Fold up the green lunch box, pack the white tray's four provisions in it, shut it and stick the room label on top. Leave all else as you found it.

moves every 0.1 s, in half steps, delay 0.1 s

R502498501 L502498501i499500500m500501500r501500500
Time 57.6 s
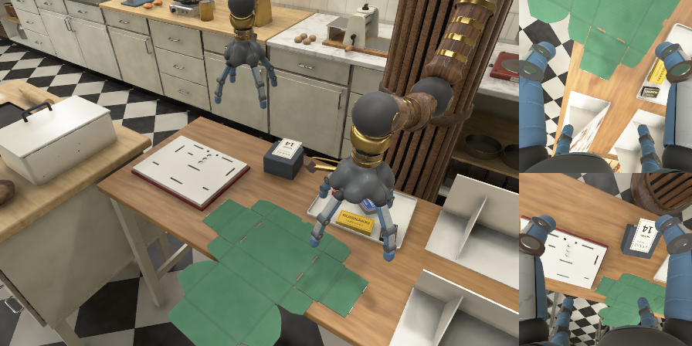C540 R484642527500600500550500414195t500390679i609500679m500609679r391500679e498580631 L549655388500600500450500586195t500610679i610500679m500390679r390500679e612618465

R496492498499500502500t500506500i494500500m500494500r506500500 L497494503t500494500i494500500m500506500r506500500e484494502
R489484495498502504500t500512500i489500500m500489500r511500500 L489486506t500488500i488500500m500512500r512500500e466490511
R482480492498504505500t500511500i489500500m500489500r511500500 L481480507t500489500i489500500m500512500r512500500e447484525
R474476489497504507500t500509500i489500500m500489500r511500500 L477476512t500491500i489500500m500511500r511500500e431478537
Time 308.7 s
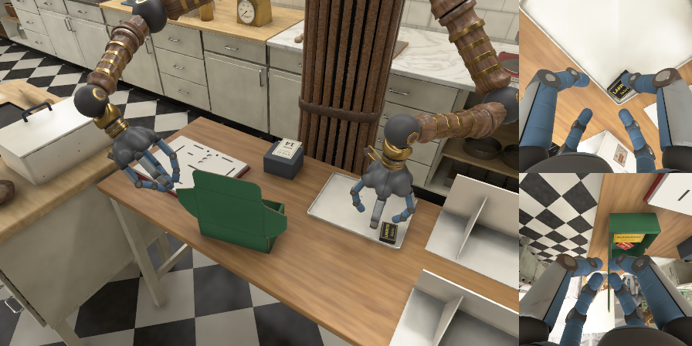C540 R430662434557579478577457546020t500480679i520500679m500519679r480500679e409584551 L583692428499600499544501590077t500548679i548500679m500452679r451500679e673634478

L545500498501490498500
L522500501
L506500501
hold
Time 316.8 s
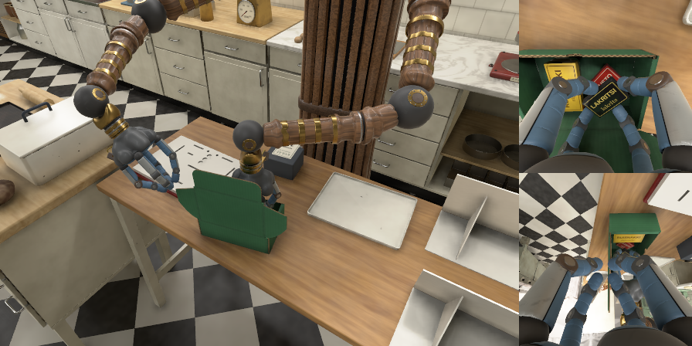C540 R430663434557579478577456546020t500480679i520500679m500519679r480500679e409584551 L489698435501600500591499541064t500540679i529499678m500456679r468499678e592616449

L502528501
L502524501
L504522500
L504514500
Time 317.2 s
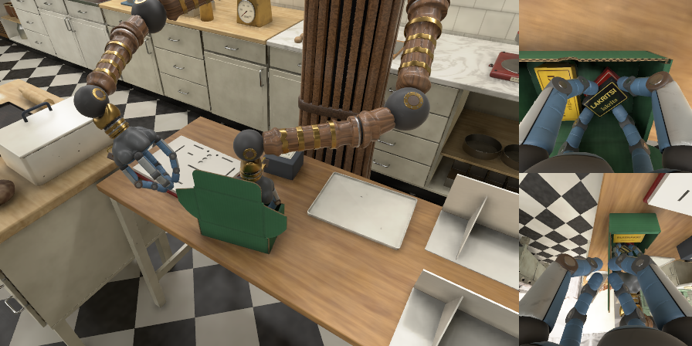C540 R430663434557579478577457546020t500480679i520500679m500519679r480500679e409584551 L489705435501600500591499541064t500540679i529499678m500456679r468499678e591618451

Lt500488495i494500497m500517494r507500497
Lt500496498i498500499m500506498r502500499
Lt500501500i501500500m500499500r499500500
Lt500501500i501500500m500499500r499500500
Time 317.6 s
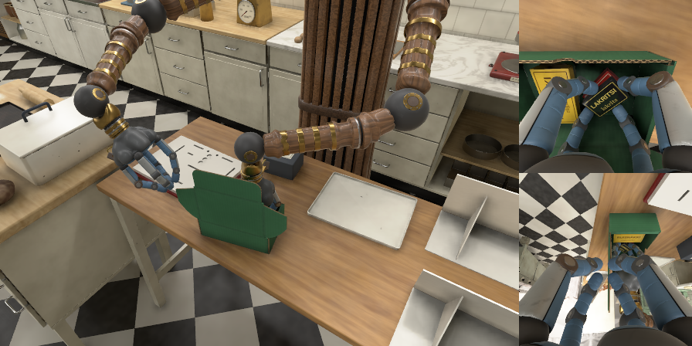C540 R430662434557579478577457546020t500480679i520500679m500519679r480500679e409584551 L489706435501600500591500541066t500541679i529499678m500456679r467499678e591619452

Lt500502500i502500500m500498500r498500500
Lt500502500i503500500m500498500r498500500
Lt500505500i508500500m500495500r493500500
Lt500507499i516500500m500493499r487500500
Lt500505499m500496499r488501500
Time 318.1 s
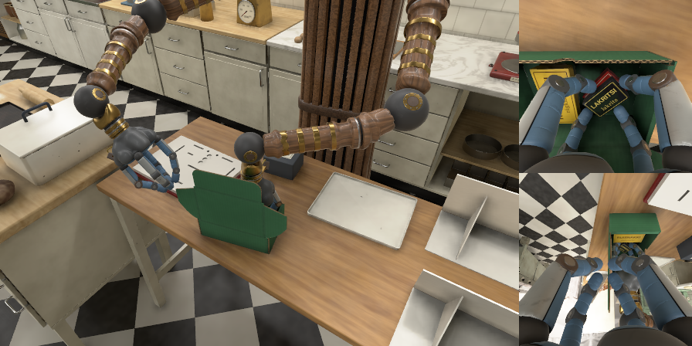C540 R430663434558579478577456546020t500480679i520500679m500519679r480500679e409584551 L489706435501600500591500541074t500545680i535499678m500451680r462499678e591619452

Lt500502500i510501501
hold
Lt500499500
Li501500500m500501500
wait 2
L503474503m500502500
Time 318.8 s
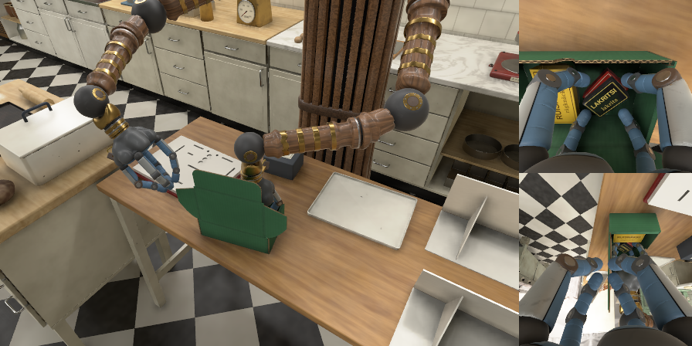C540 R430663434557579478577456546020t500480679i520500679m500519679r480500679e409584551 L489706435501600500591500541079t500548679i548500679m500449679r452500678e591619452

L505450504m500502500e498480486
L508430506e505472480
L514424508500502500500t500497500i497500500m500502500r502500500e511476481
L522436505498512505500t500492500i492500500m500507500r507500500e526484481
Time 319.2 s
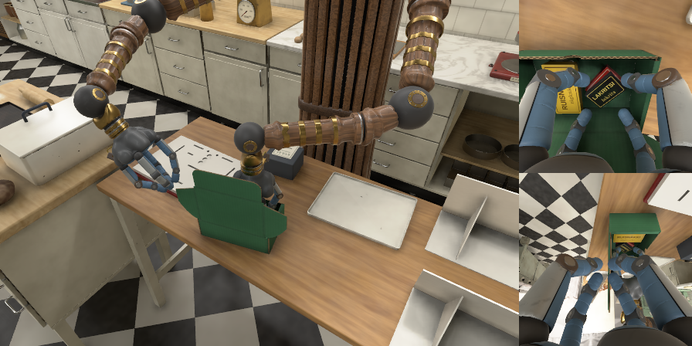C540 R430662434558579478577456546020t500480679i520500679m500519679r480500679e409583551 L490697435500600499591500541078t500548679i548500679m500451679r452500678e593616449

L527454499496524509500t500488500i488500500m500511500r511500500
L533468495494530513500t500488500i488500500m500511500r511500500
L536472492495532515500t500488500i488500500m500511500r511500500
L539474491495534515500t500488500i488500500m500512500r511500500
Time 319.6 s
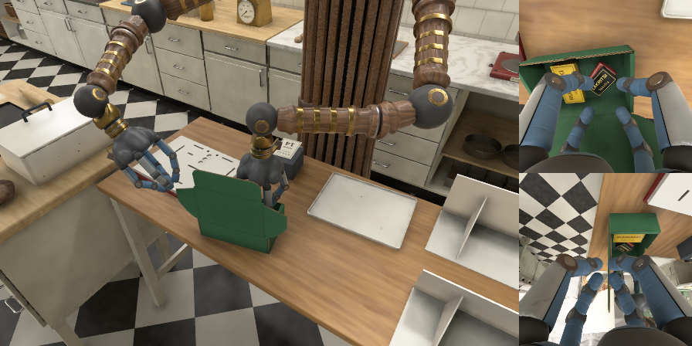C540 R430663434558579478577456546020t500480679i520500679m500519679r480500679e409584551 L494685435493600496596508526057t500537679i538500679m500460679r461500679e604614445

L539474491493534515500t500488500i488500500m500512500r512500500
L537474490493532515500t500495500i489500500m500512500r512500500
L536474488493532515500t500495500i494500500m500510500r507500500e562490493
L534474487493532515500t500497500i495500500m500505500r505500500
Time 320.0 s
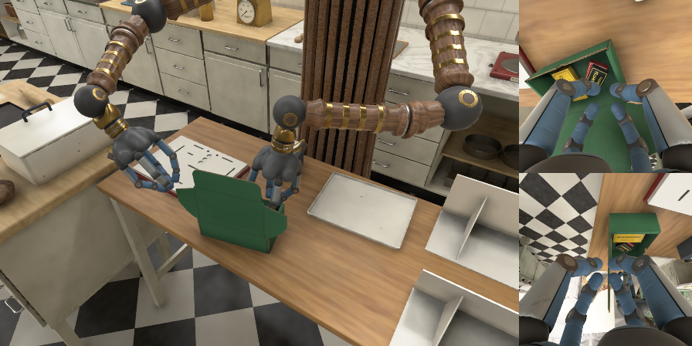C540 R430662434558579478577456546020t500480679i520500679m500519679r480500679e409584551 L502680433480598494598520500030t500523679i524500679m500473679r474500679e620614444

L535474485495534515500t500497499i496500498m500503498r503500498
L534474482495534515500t500493496i489500494m500509495r510500495
L532474482493532515500t500499500i499500500m500502500r502500500
L528474482493532515500
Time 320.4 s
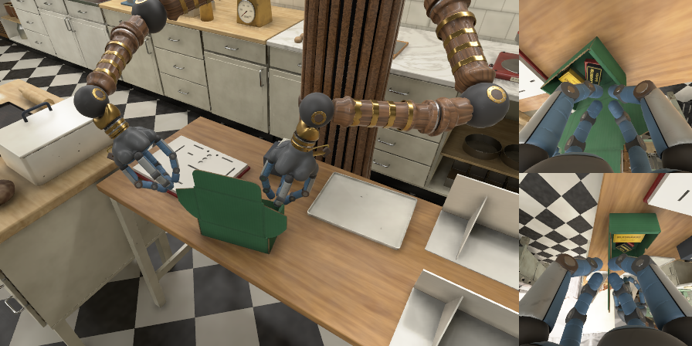C540 R430663434558579478577456546020t500480679i520500679m500519679r480500679e409584551 L509674430468595496592530474019t500519678i517500677m500480677r481500677e635613444

L529474480495532515500i505500503
L528474477495534515500
L526476477493534515500e540486503
L525476474493532515500e534486502
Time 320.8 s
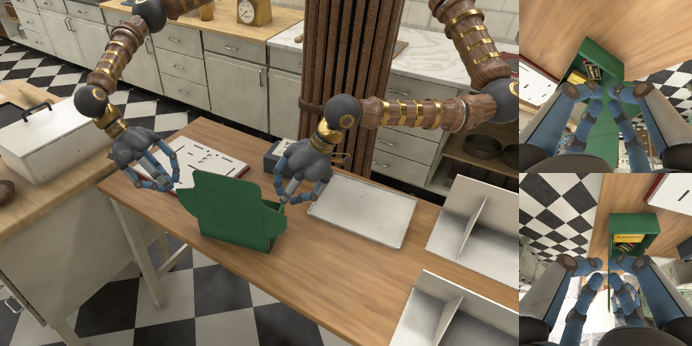C540 R430662434558579478577456546020t500480679i520500679m500519679r480500679e409584551 L513669426458591500581537454019t500520679i519500679m500481679r481500679e647611446

L525476474493532516500e531492505
L520478474493532516500e523494504
L513484471493534515500
L503488455495534515500
